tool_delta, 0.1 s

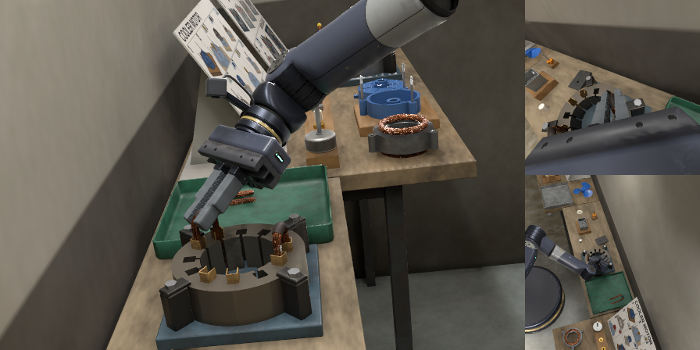R -125 347 750, -63 54 -56, -67 -1 74, 11. Camera 446, -5 37 93, 99 14 0

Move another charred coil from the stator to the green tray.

R515499490500500500489
